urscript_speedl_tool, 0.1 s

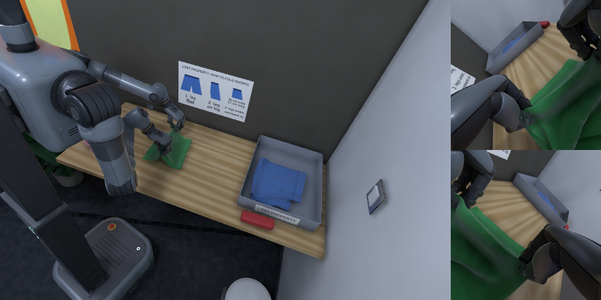R -189 860 860, 0 100 -1, 100 0 -7, 2, tips 15 31 124, 24 49 125, 6 51 126, -13 47 121. L -156 855 1029, 0 100 2, -95 0 32, 4, tips 16 -32 124, 24 -52 125, 6 -53 126, -13 -49 122. Base. Camera 954, 9 69 72, 99 -14 0

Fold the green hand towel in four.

speedl(in_tool([0.000, 0.000, 0.000, 0.00, 0.00, 0.00]), a=5) # right
rq_move(255) # right
set_thumb([0.000, 0.000, 0.000]) # right
set_index([0.000, 0.000, 0.000]) # right
set_middle([0.000, 0.000, 0.000]) # right
set_ring([0.000, 0.000, 0.000]) # right
speedl(in_tool([0.000, 0.000, 0.000, 0.00, 0.00, 0.00]), a=5) # left
rq_move(255) # left
set_thumb([0.000, 0.000, 0.000]) # left
set_index([0.000, 0.000, 0.000]) # left
set_middle([0.000, 0.000, 0.000]) # left
set_ring([0.000, 0.000, 0.000]) # left
set_base([0.000, 0.000, 0.00])
